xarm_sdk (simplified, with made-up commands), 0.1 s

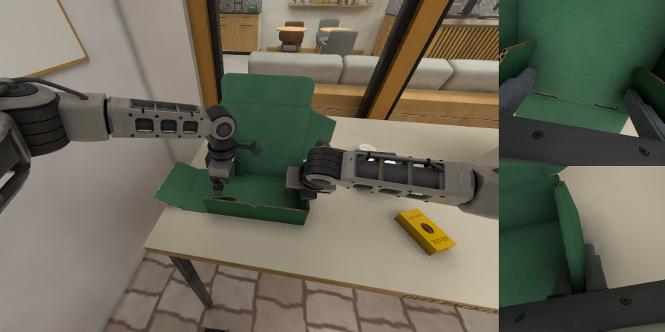R 489 -112 26, 49 -3 -87, -6 -100 0, 9. L 479 105 27, 0 0 -100, -100 5 0, 109. Base. Head 5 43. Camera 121 8 444, 73 6 -68, 9 -100 0
right.set_servo_cartesian([489.0, -112.4, 25.9, -179.9, -29.4, -3.5])
right.set_gripper_position(72)
left.set_servo_cartesian([478.5, 105.1, 26.6, 179.9, 0.1, -92.7])
left.set_gripper_position(845)
base.move(0.0, 0.0, 0.0)
head.move(5.0, 42.9)

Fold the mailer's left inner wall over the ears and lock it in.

right.set_servo_cartesian([489.2, -113.0, 16.5, -179.8, -29.8, -3.4])
right.set_gripper_position(66)
left.set_servo_cartesian([476.8, 78.9, 19.6, 180.0, 0.0, -92.7])
left.set_gripper_position(847)
head.move(4.9, 42.9)
